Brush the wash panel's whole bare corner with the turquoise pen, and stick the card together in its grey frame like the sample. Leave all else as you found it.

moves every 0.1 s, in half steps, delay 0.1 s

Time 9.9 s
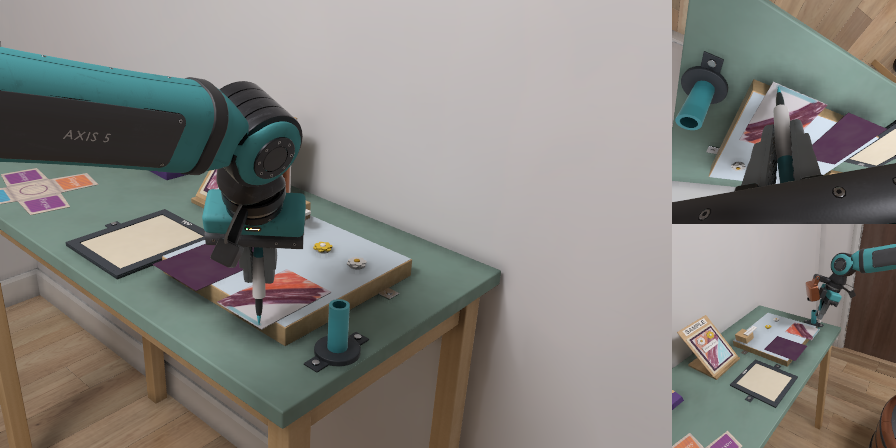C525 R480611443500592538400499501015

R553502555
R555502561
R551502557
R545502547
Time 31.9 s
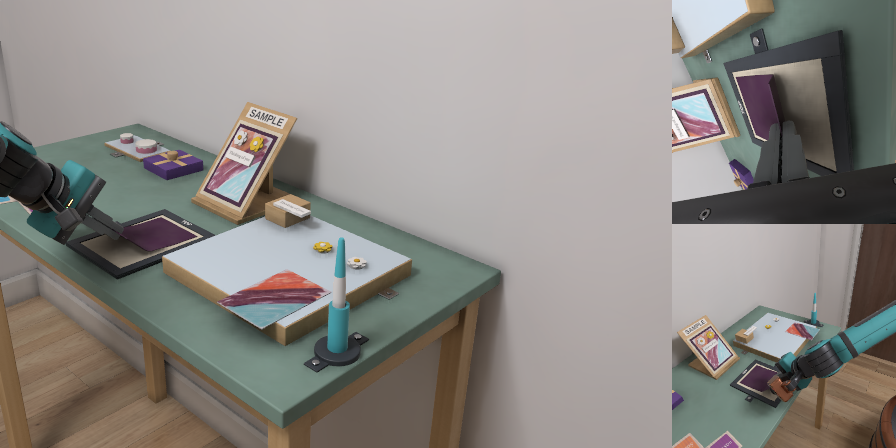C525 R418627503548571552452571448001

hold
R501496499493500507510
R504494502485500514515
R506494503477500522500
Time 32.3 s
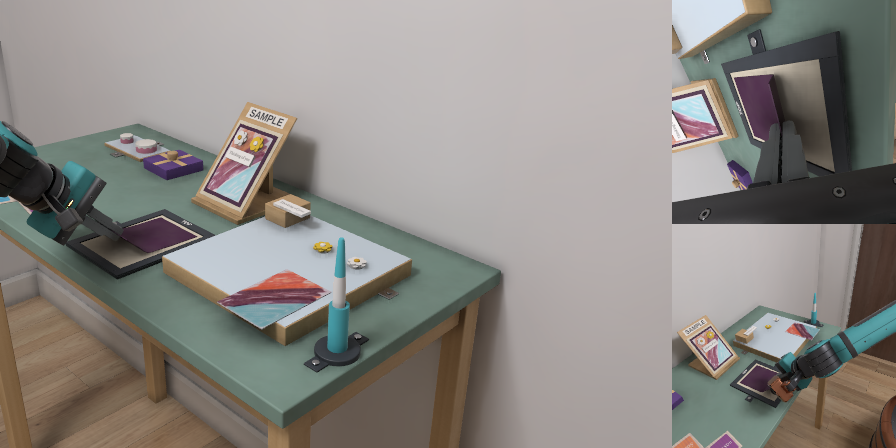C525 R418627503547573550451569447010

R506498503471500527512
R504500504468500530500
R503502503466500531510
R501506501466500531500
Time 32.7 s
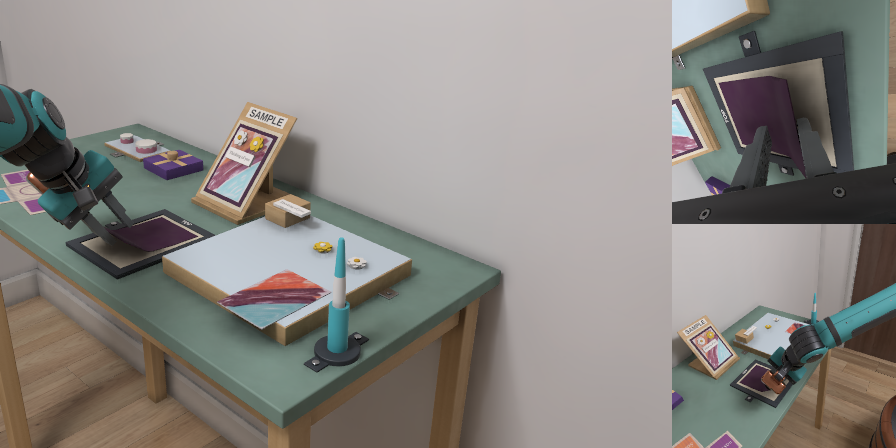C525 R419627504532589534440546435038

R500510500466500531508
R499514496468500530500
R495516494468500530500
R493516490469500531500
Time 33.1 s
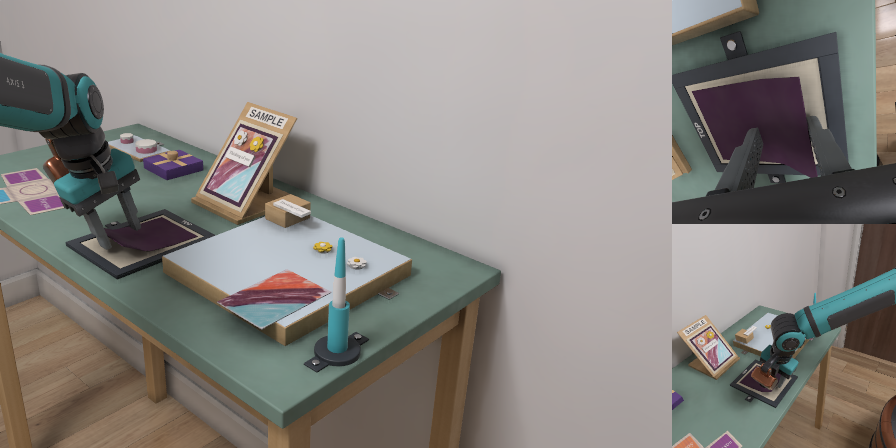C525 R419630504516597517434524429046

R492514491472500529500
R493508490478500520500
R493502490488500511506
R493500490
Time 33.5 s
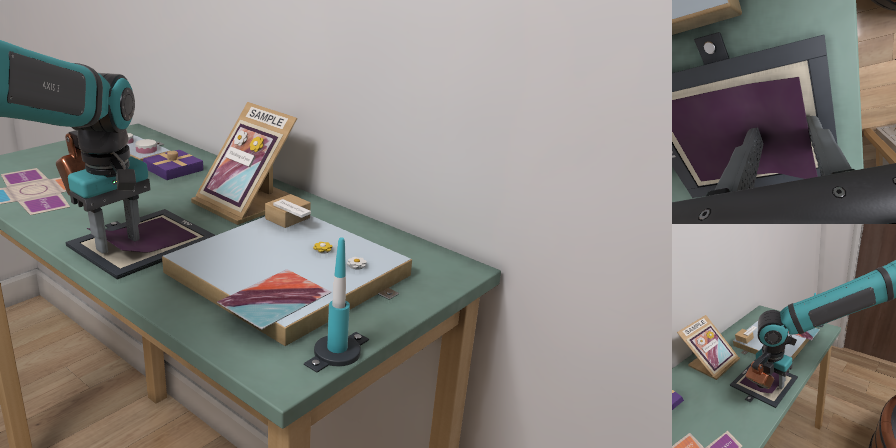C525 R418632503501600501432502426048

R493498490499500501506
hold
hold
hold
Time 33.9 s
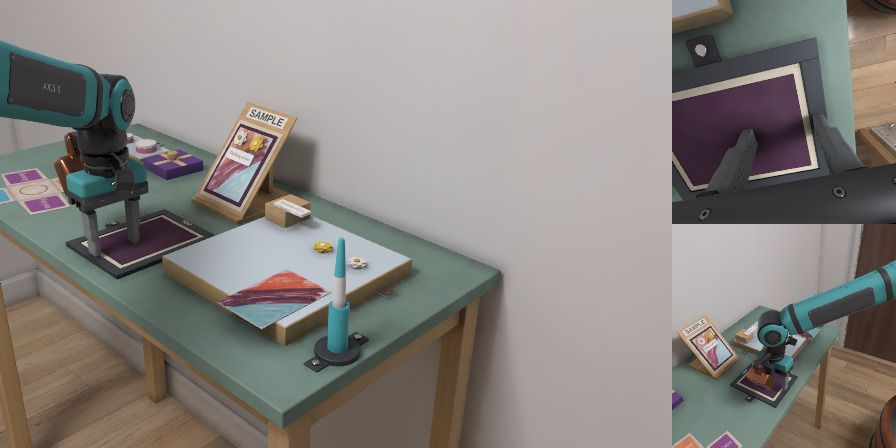C525 R417632502500600500432500426058

hold
R506490503
R511484509501500499500
R520484519
R526490528
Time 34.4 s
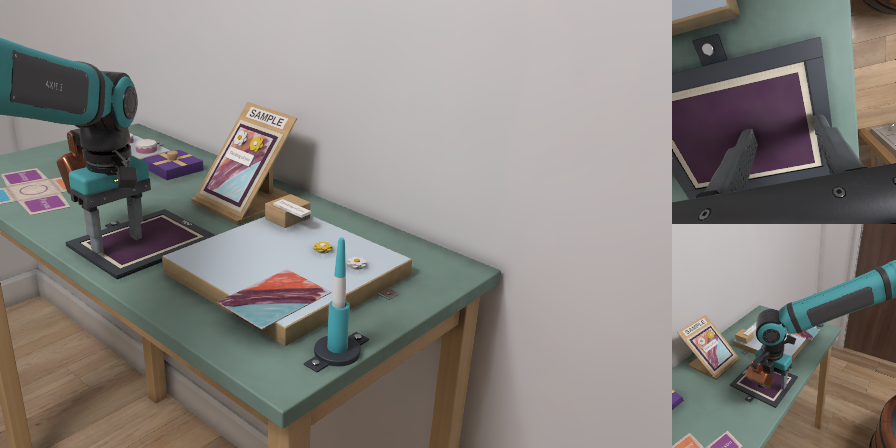C525 R418631503500600500432500426058

R524500524
R518506516
R508508506
R503508500
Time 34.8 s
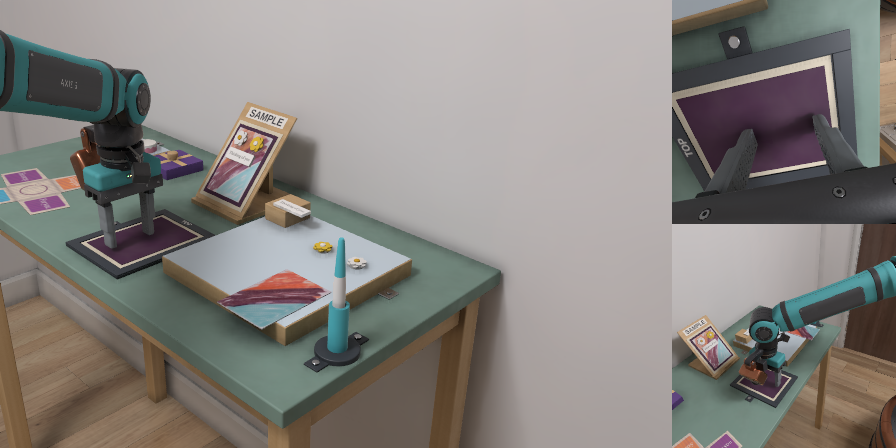C525 R422632507500600500432500426058

R500514497
R500516497
hold
hold
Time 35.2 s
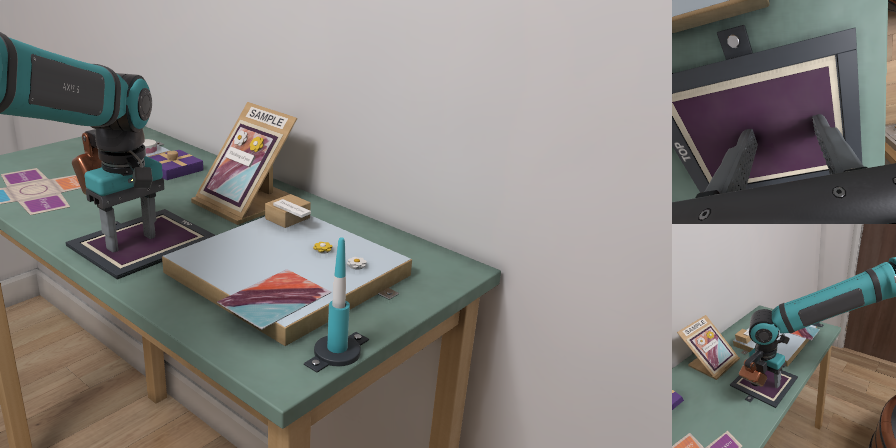C525 R422633507500600500432500426058

R500510500
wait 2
R500498497500500500500
R503486500499500501500
R511480509
R520478519
R530486530
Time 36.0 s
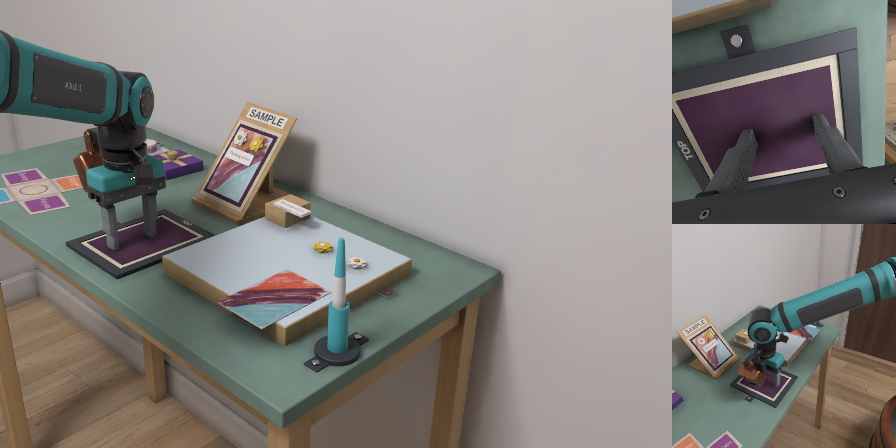C525 R422632508500600499432499426058

R532494535
R527500529
R518502516
R507506505
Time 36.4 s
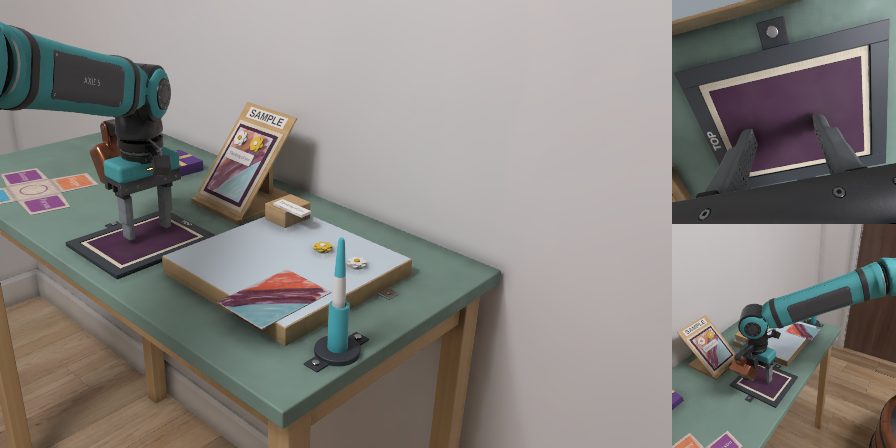C525 R428631514499600499432499426058

R503510500
R500514497
R500516497
R500512497
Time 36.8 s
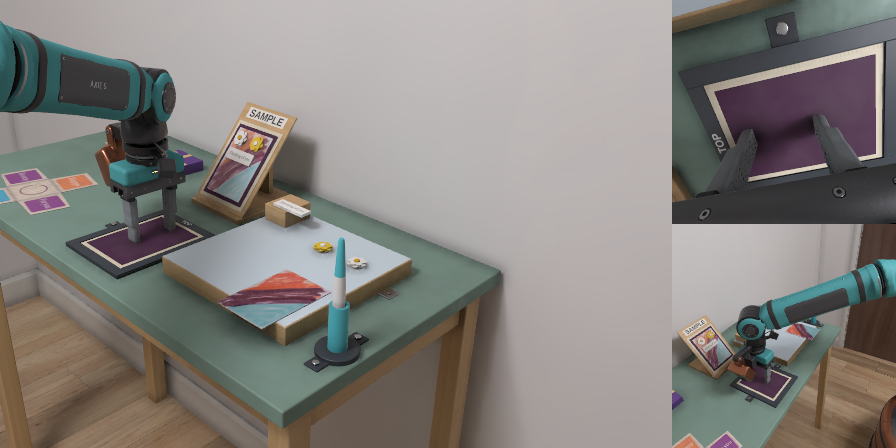C525 R429633515500600499432499426058

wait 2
R500506497
R500500497
R500492497
R500484497
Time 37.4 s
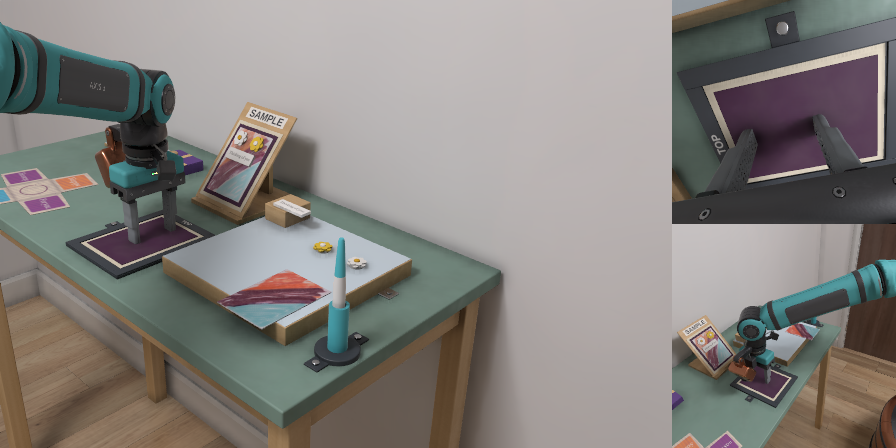C525 R429633515500600500432500426058

R502474496500502500500
R502466493503506500540
R506458486503514500540
R512452478506524500531
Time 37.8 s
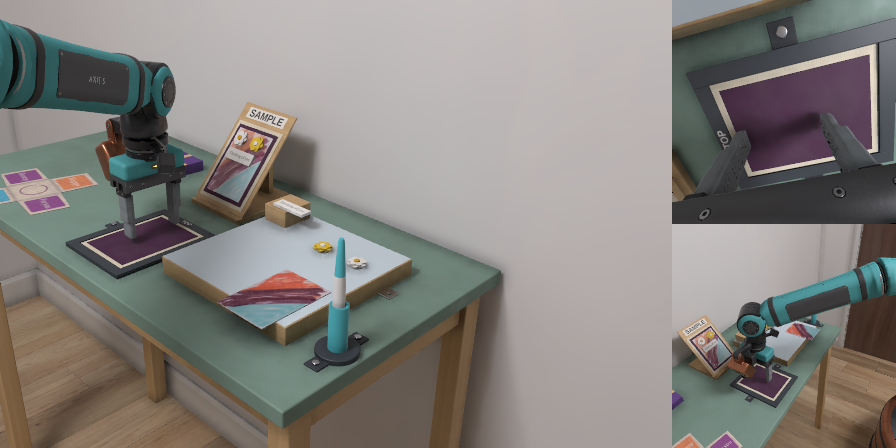C525 R429628514500600500430500429094

R520448466508532500500
R526448458510538501500
R533456449510542501500
R537470443510542500500
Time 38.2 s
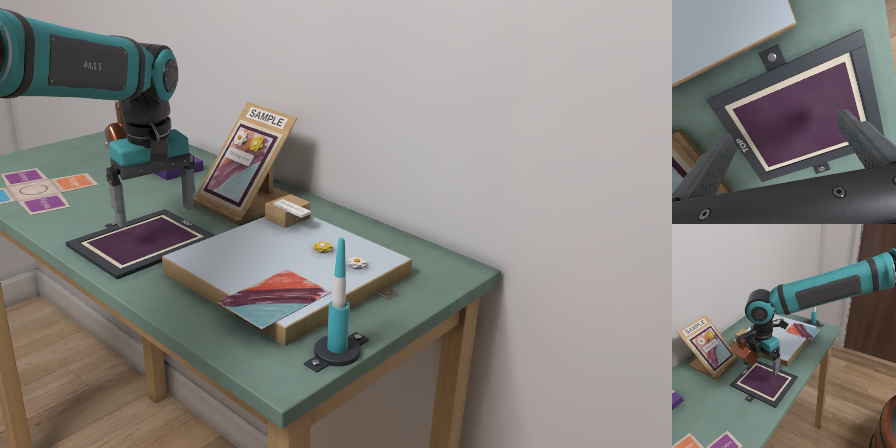C525 R433621509500600505418503443103

R541482436510542499500
R544488433510542499500
R546492431511542501500
R544496431511542500500
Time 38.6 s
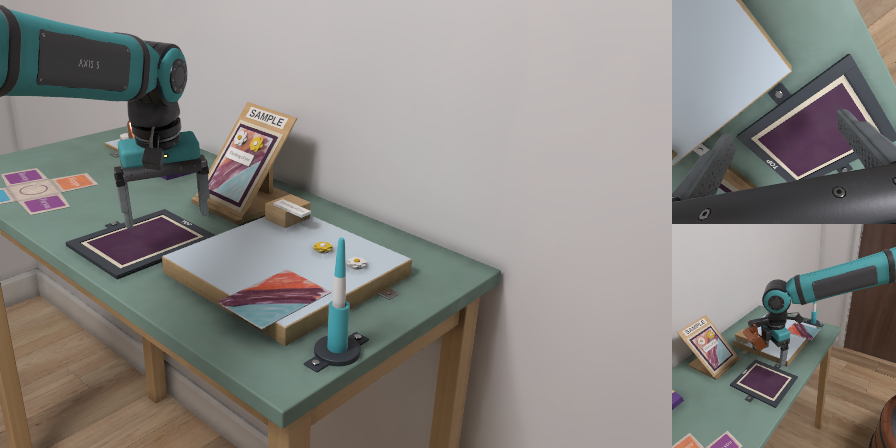C525 R440618498502599511406505467103

R545496430511544499500
R546496431511544499500
R547496429510544500500
R545494428510542499500
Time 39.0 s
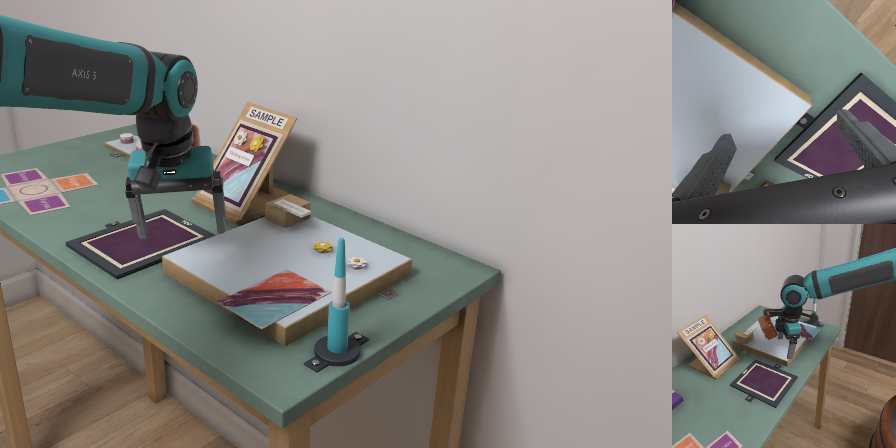C525 R448618486505598517400507493103

R546494429510542500500
R546494430510542500500
R545496429510542499500
R545496430510542498500
